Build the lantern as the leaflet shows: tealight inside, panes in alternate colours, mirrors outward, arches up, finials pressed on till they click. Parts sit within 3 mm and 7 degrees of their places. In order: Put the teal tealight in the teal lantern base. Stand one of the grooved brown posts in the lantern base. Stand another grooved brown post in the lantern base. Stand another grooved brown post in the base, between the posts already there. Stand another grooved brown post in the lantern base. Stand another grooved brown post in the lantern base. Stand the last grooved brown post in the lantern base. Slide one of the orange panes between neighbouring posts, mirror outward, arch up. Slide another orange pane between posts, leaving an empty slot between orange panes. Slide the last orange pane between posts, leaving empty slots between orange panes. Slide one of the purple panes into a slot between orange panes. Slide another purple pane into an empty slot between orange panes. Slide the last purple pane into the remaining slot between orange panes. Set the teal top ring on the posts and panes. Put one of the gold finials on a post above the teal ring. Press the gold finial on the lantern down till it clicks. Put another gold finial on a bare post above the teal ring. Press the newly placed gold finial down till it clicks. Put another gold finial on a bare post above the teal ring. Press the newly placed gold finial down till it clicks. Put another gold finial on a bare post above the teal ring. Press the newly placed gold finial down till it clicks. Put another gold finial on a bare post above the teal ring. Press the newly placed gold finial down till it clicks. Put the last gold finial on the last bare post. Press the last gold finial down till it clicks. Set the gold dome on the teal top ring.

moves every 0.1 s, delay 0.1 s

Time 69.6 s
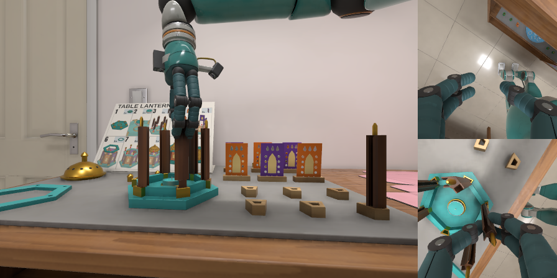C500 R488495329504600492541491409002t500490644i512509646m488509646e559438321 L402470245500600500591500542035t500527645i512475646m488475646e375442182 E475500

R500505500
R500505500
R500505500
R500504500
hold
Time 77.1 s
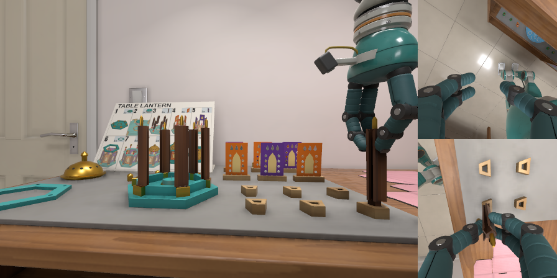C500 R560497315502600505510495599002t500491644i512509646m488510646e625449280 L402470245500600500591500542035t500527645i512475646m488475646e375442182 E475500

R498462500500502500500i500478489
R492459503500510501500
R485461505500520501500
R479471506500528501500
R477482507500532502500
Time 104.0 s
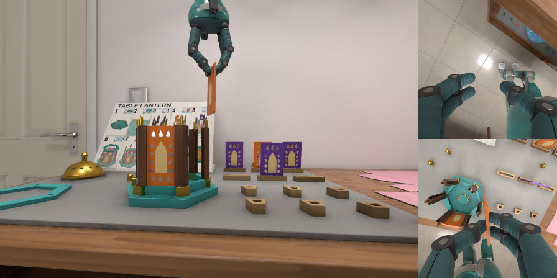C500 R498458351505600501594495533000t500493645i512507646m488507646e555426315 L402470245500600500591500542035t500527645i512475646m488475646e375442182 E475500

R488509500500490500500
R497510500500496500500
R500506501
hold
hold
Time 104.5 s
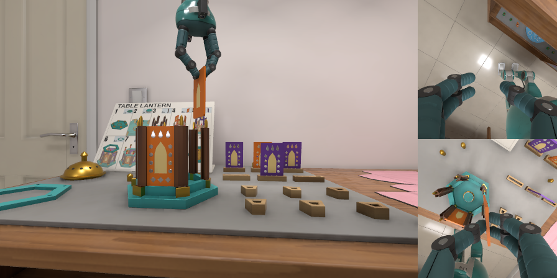C500 R494461351506600502591494542000t500493645i512507646m488508646e552426315 L402470245500600500591500542035t500527645i512475646m488475646e375442182 E475500

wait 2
R500501500
R500503500501501500500
R501505500
R501506500501500499500
R501506501
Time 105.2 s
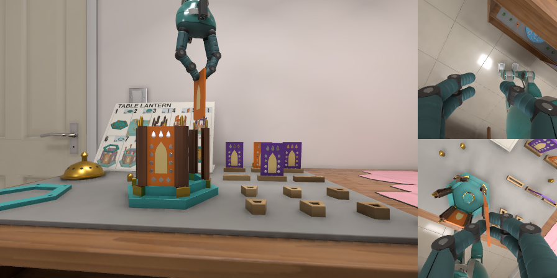C500 R495463351506600503591494541000t500493645i512507646m488508646e554427315 L402470245500600500591500542035t500527645i512475646m488475646e375442182 E475500

R500505501
R500505500
R500505500
R500505500
R500505500
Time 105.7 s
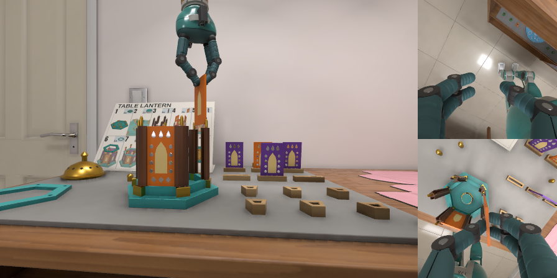C500 R495466351507600503591493541000t500493645i512507646m488508646e554428316 L402470245500600500591500542035t500527645i512475646m488475646e375442182 E475500

R500504500
R500504500
R500505500
R500505500
R500505500t500524486m500481490
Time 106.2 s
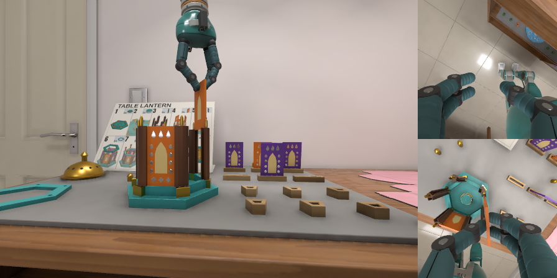C500 R495469351506600503591493541000t500493645i512507646m488507646e555429316 L402470245500600500591500542035t500527645i512475646m488475646e375442182 E475500

R500505500
hold
R500501500
hold
hold
R500510500
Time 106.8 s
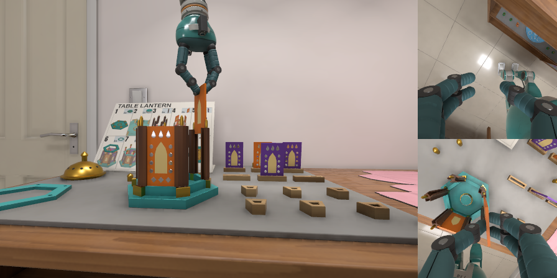C500 R495470351507600503591493541000t500493645i512507646m488507646e555429317 L402470245500600500591500542035t500527645i512475646m488475646e375442182 E475500

R500521500
R500530500
R500534500500501500500e505509505
R500535500
R500533500
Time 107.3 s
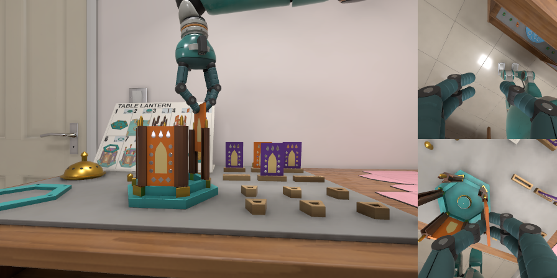C500 R495484351507600503591493540000t500493645i512507646m488507646e558434319 L402470245500600500591500542035t500527645i512475646m488475646e375442182 E475500

R500525500
R500517500
R500508500
hold
R500502500
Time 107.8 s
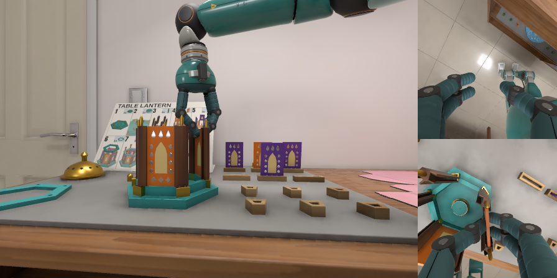C500 R495494351507600503591493540000t500493645i512507646m488507646e559437321 L402470245500600500591500542035t500527645i512475646m488475646e375442182 E475500

hold
R500500500
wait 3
Rt500520489i500483492m500483491
R500501500t500509496i500493497m500493497
Rt500499500i500501500m500501500
Rt500498500i500502500m500502500
Rt500497500i500503500m500503500
Rt500496500i500504500m500504500
Rt500489500i500510500m500510500
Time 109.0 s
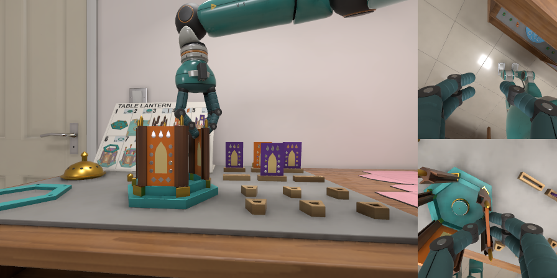C500 R495494351507600503591493540004t500489645i512510647m488510646e559437321 L402470245500600500591500542035t500527645i512475646m488475646e375442182 E475500

R500500500
hold
hold
hold
hold
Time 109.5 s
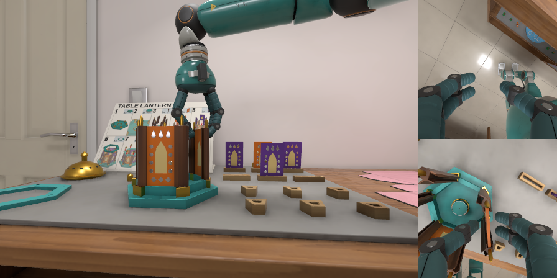C500 R495494351507600503591493540024t500479645i512520647m488520646e559437321 L402470245500600500591500542035t500527645i512475646m488475646e375442182 E475500

hold
R500499500
hold
R500492500
R500483500
R502471500
R506461501500499500500
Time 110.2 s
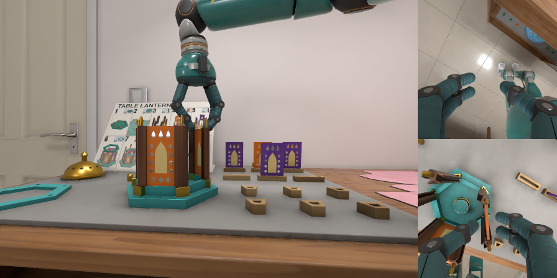C500 R495487351507600503591493540024t500479645i512520647m488520646e559435320 L402470245500600500591500542035t500527645i512475646m488475646e375442182 E475500

R521466504499495500500
R538481509499491500500
R549494512499489501500e540502494
R552501511499489501500e541504493
R552504511499489500500e540508492
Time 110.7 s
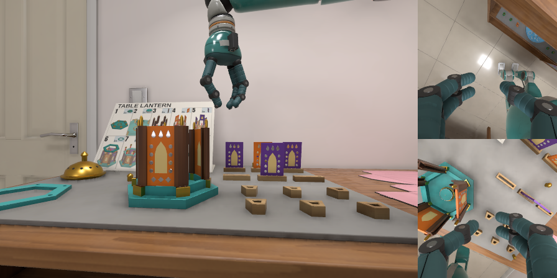C500 R515477355504600503584495554024t500479645i512520647m488520646e575434316 L402470245500600500591500542035t500527645i512475646m488475646e375442182 E475500

R551505511499489500500e536509492
R551505511499489500500e534509490
R552504511499488500500
R552505511499488500500
R552504512499489501500
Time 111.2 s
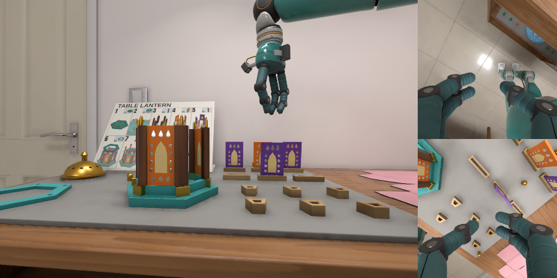C500 R543479361503600502570497571024t500479645i512520647m488520646e594439311 L402470245500600500591500542035t500527645i512475646m488475646e375442182 E475500

R551505511499489501500
R551504511499488500500
R551504511499488500500
R552504511499489501500
R549505510500489501500e513503491
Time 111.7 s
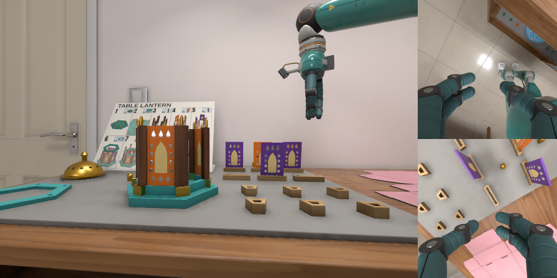C500 R571482367501600500553500585024t500479645i512520647m488520646e605444305 L402470245500600500591500542035t500527645i512475646m488475646e375442182 E475500

R546506510500490500500e510502492
R533509507500492500500
R519513504
R507510502500498500500
R501504501
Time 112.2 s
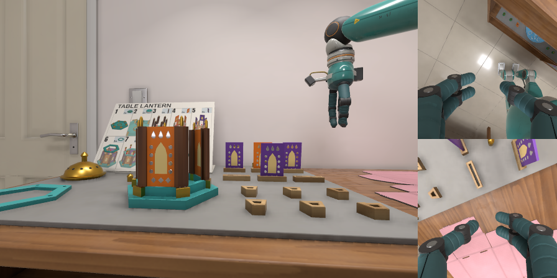C500 R587487371500600500542500591024t500479645i512520647m488520646e609446302 L402470245500600500591500542035t500527645i512475646m488475646e375442182 E475500

R500501500
hold
hold
B500497507
B502490521
B503482538
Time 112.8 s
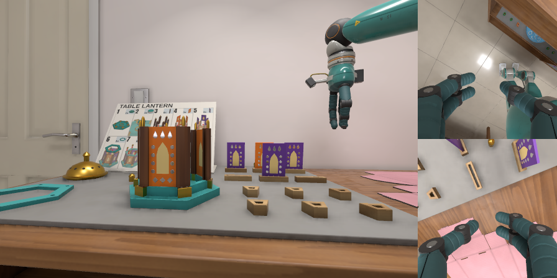C499 R587487371500600500542500591024t500479645i512520647m488520646e609446302 L402471245500600500591500542035t500527645i512475646m488475646e375442182 E475500

B505475551
B506471560
B506470564
B506471563
B505474556
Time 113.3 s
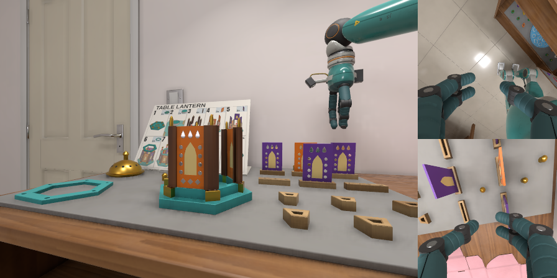C500 R587488371500600500542500591024t500479645i512520647m488520646e609446302 L402470245500600500591500542035t500527645i512475646m488475646e375442182 E475500

B504479544
B503486529
B501494513
hold
hold
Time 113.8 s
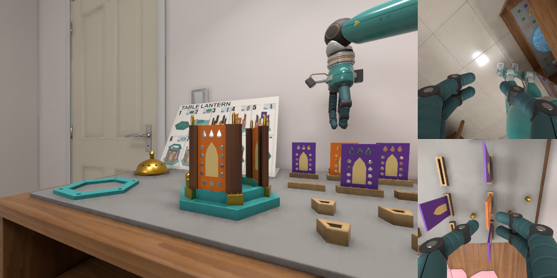C500 R587488371500600500542500591024t500479645i512520647m488520646e609446302 L402470245500600500591500542035t500527645i512475646m488475646e375442182 E475500

hold
hold
hold
hold
hold
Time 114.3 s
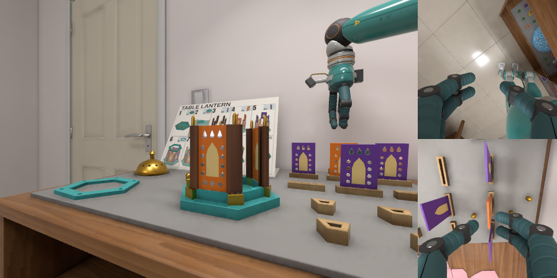C500 R587488371500600500542500591024t500479645i512520647m488520646e609446302 L402470245500600500591500542035t500527645i512475646m488475646e375442182 E475500

R501499500503500499500
R503500501505500497500
R505507500507500496500
R504514500508500497500
R503516500505501498500
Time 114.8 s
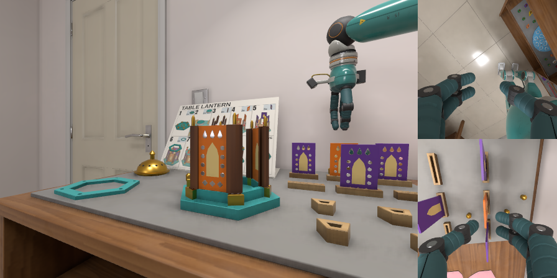C500 R588491371504599510542489590024t500479645i512520647m488520646e613447298 L402470245500600500591500542035t500527645i512475646m488475646e375442182 E475500

R501513500
R500508500
R500503500
hold
hold
R499507499502500499500t500503500i500497500m500497500
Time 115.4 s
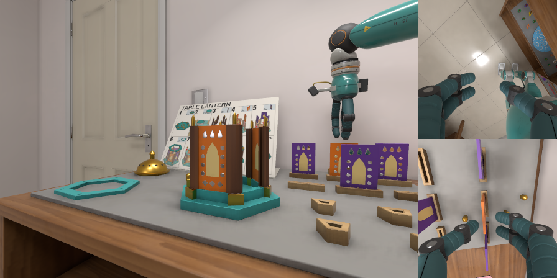C500 R589494371505599511543488590024t500479645i512520647m488520646e614448297 L402470245500600500591500542035t500527645i512475646m488475646e375442182 E475500

R498514498504500498500t500506498i500495499m500496499
R499517498t500503500i500498500m500498500
R500516499t500507498i500494499m500495499
R500510500t500498501i500501500m500501501
R500504500t500498501m500500501
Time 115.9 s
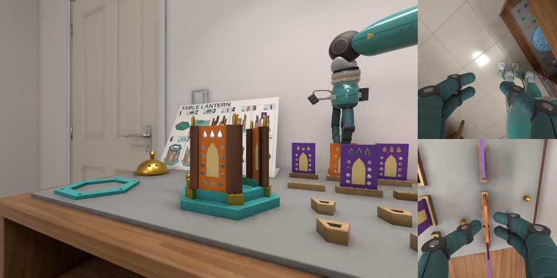C500 R588502370507599514543484589014t500485644i512515646m488516646e616449295 L402470245500600500591500542035t500527645i512475646m488475646e375442182 E475500

Ri500502501
hold
Rt500504500i500497500m500496500
Rt500505500i500495500m500494500
Rt500505500i500495500
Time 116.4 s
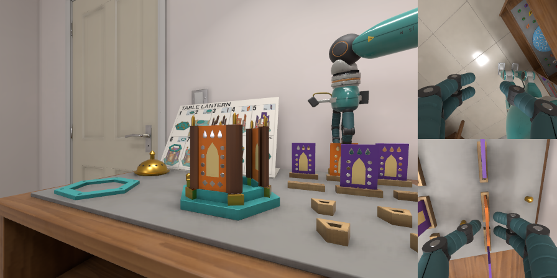C500 R588502370507599514543484589013t500485645i512515647m488514647e616450295 L402470245500600500591500542035t500527645i512475646m488475646e375442182 E475500

Rt500505500i500495500m500494500
Rt500505500i500495500m500494500
Rt500505500i500495500m500494500
Rt500505500i500495500m500495500
Rt500501500i500497500m500498499
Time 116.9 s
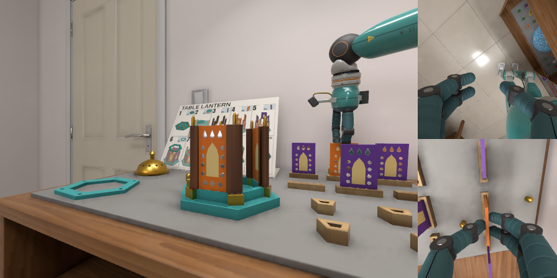C500 R588502370507599514543484589001t500490646i512508647m488508648e616450295 L402470245500600500591500542035t500527645i512475646m488475646e375442182 E475500

Rt500510495i500493496m500491495
Rt500519489i500486492m500484491
R500499500t500526484i500481489m500479489
R500491500
R500480500501500500500t500524486i500482491
R499469500
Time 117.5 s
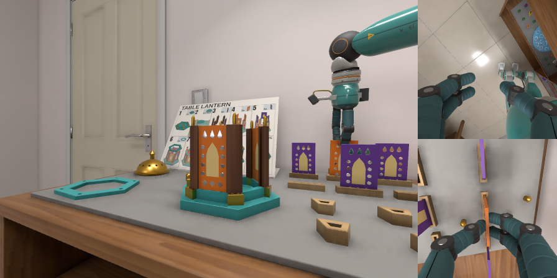C500 R588498370507599515542484589000t500492645i512507646m488507646e616449295 L402470245500600500591500542035t500527645i512475646m488475646e375442182 E475500

R499460499
R495454499499503500500
R488452498499508501500
R474458495500517502500
R462468492500525503500e480485513
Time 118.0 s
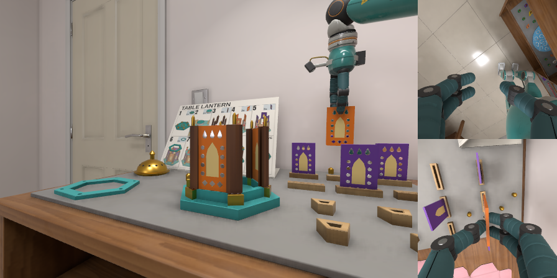C500 R582474369507599514554485582000t500492645i512507646m488507646e610445300 L402470245500600500591500542035t500527645i512475646m488475646e375442182 E475500

R454477490499530504500e478484513
R451484489499532505500
R450490489499533504500
R451492489499533504500
R450493489498533504500
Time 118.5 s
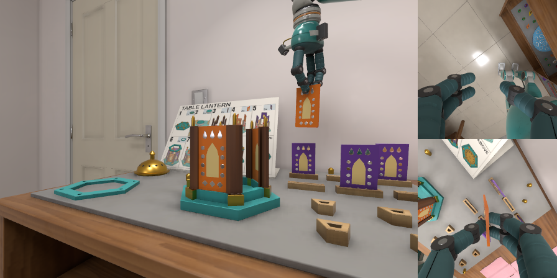C500 R556465363506599508592491538000t500492645i512507646m488507646e597438307 L402470245500600500591500542035t500527645i512475646m488475646e375442182 E475500

R449493489498534503500
R450493489499534502500e469487510
R450493489499534502500e468486508
R451493489499534503500e466487508
R450493489498534502500
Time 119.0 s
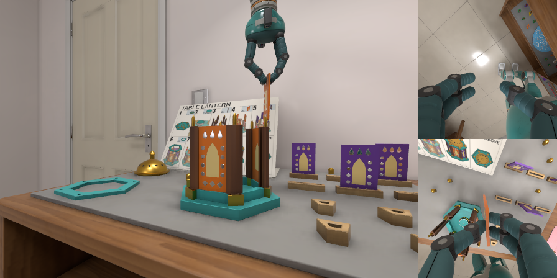C500 R529461357505600502597496475000t500492645i512507646m488507646e580431313 L402470245500600500591500542035t500527645i512475646m488475646e375442182 E475500

R450493489498533501500
R451493489498533501500
R452494490499533501500
R457496491499530500500
R470504493499520500500
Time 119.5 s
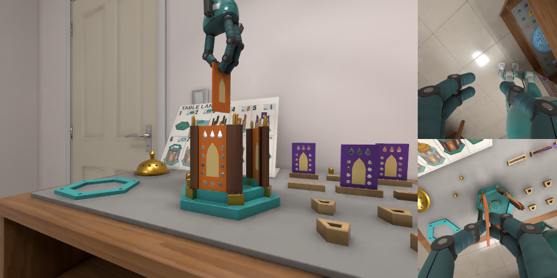C500 R502458351504600496565495424000t500492645i512507646m488507646e558427315 L402470245500600500591500542035t500527645i512475646m488475646e375442182 E475500

R485512496499510500500
R495512499
R500506500500501501500
R501502500
R500500500
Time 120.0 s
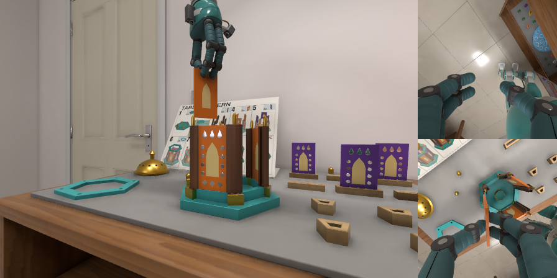C500 R498462350503600495558494418000t500492645i512507646m488507646e556428316 L402470245500600500591500542035t500527645i512475646m488475646e375442182 E475500

hold
hold
hold
R501502500
R502505500499500499500
R502506500498500499500
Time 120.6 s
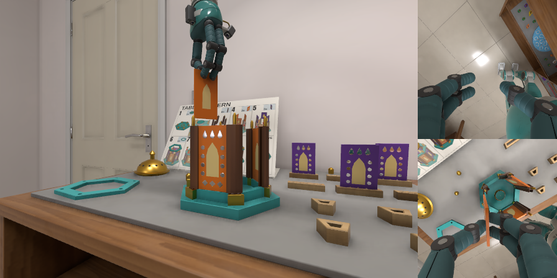C500 R499463350503600494558494419000t500492645i512507646m488507646e557428316 L402470245500600500591500542035t500527645i512475646m488475646e375442182 E475500

R501505500e501499499
R501505500499500500500
R501505500
R500505500
R500505500
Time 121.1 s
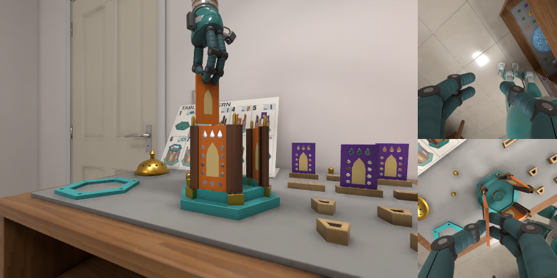C500 R499465350504600493558492419000t500492645i512507646m488507646e557429316 L402470245500600500591500542035t500527645i512475646m488475646e375442182 E475500

R500505500
R500505500
R500505500
R500504500
R500504500
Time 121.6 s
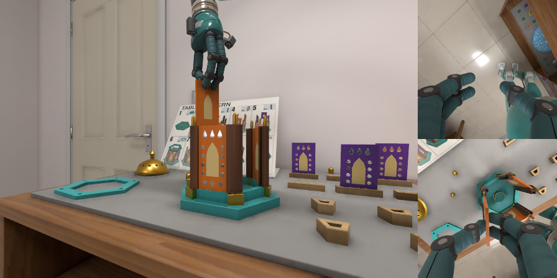C500 R499468350504600493558492419000t500492645i512507646m488507646e558430317 L402470245500600500591500542035t500527645i512475646m488475646e375442182 E475500

R500505500
R500505500
R500504500
hold
hold
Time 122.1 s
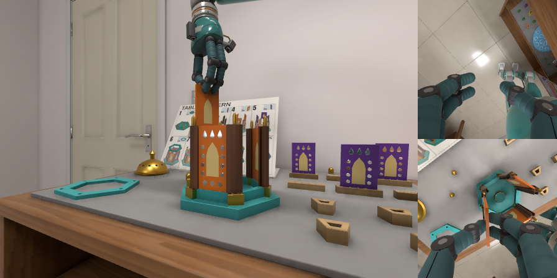C500 R499470350504600493558492419000t500492645i512507646m488507646e559430317 L402470245500600500591500542035t500527645i512475646m488475646e375442182 E475500

hold
R500510500
R500520500
R500529500
R500533500
R500535500
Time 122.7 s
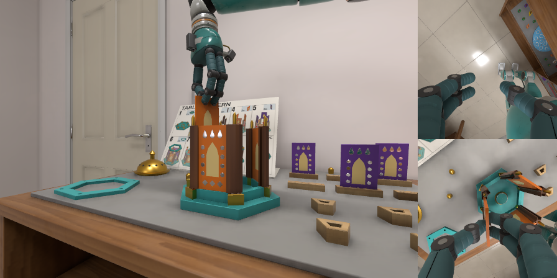C500 R499480350504600493558492419000t500492645i512507646m488507646e561435319 L402470245500600500591500542035t500527645i512475646m488475646e375442182 E475500

R500533500
R500525500
R500516500
R500507500
hold
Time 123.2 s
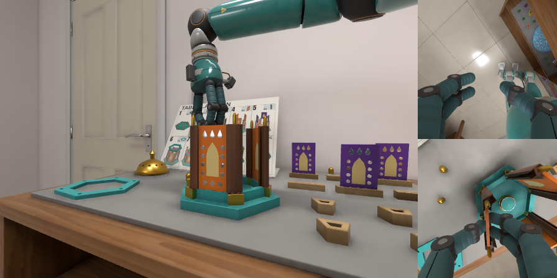C500 R499494350504600493558492419000t500492645i512507646m488507646e563439321 L402470245500600500591500542035t500527645i512475646m488475646e375442182 E475500

R500501500
hold
Rt500518490i500486494m500484493
Rt500506497i500495498m500494498
Rt500499500i500501500m500501500
Rt500498500i500502500m500502500
Rt500497500i500503500m500503500
Rt500496500i500504500m500504500
Rt500489500i500510500m500511500
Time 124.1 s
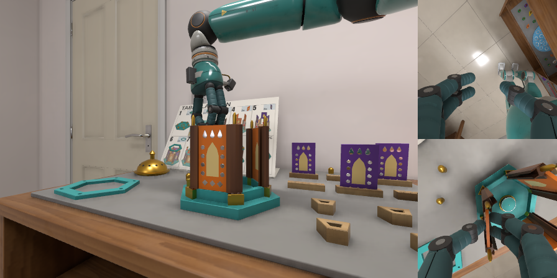C500 R499494350504600493558492419005t500488645i512510646m488510647e563439321 L402470245500600500591500542035t500527645i512475646m488475646e375442182 E475500

R500499500t500491500
hold
hold
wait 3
R500499500
R500498500
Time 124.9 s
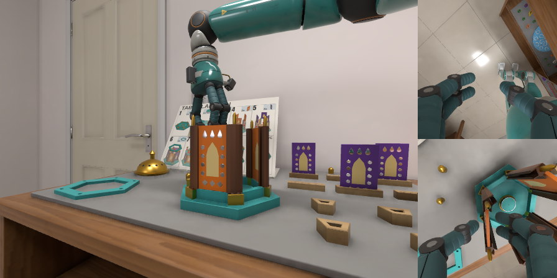C500 R499494350504600493558492419023t500479645i512519646m488520647e563439321 L402470245500600500591500542035t500527645i512475646m488475646e375442182 E475500

R500491500e500494497
R500482500e499490495
R502469499
R507462499501503500500
R522471498502509500500
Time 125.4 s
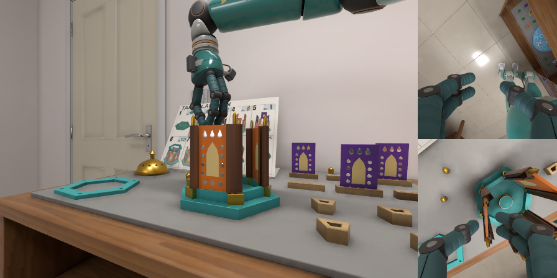C500 R500483350503600493557492418024t500479645i512519646m488520647e563434319 L402470245500600500591500542035t500527645i512475646m488475646e375442182 E475500

R540486496502516499500
R549498495502519499500
R550505495502520499500
R550508495502520499500
R550509495502520500500e545507481
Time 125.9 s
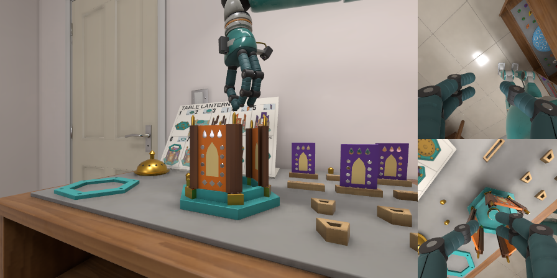C500 R522479347503600496528496404024t500479645i512519646m488520647e587435312 L402470245500600500591500542035t500527645i512475646m488475646e375442182 E475500

R550509495502520500500
R550508495502520500500
R550509495502520499500
R550509495502520499500
R550509495501520500500
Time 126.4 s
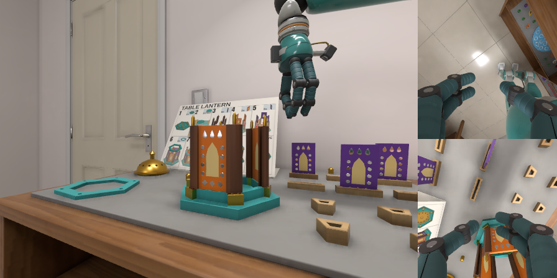C500 R550484345502600500490500400024t500479645i512519646m488520647e609442299 L402470245500600500591500542035t500527645i512475646m488475646e375442182 E475500

R549508495501519501500
R547510495502518500500
R541512496502516500500
R524516497501510500500
R508518499
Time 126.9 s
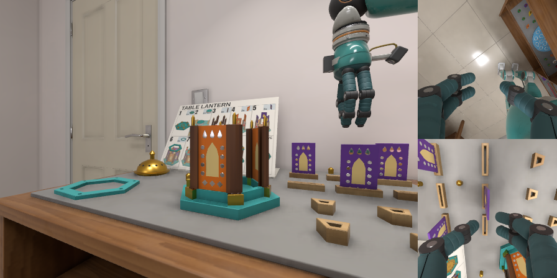C500 R574490342500600503458503409024t500479645i512519646m488520647e622451287 L402470245500600500591500542035t500527645i512475646m488475646e375442182 E475500

R500512500
hold
hold
hold
R500507499501500499500t500501500i500499500m500498499
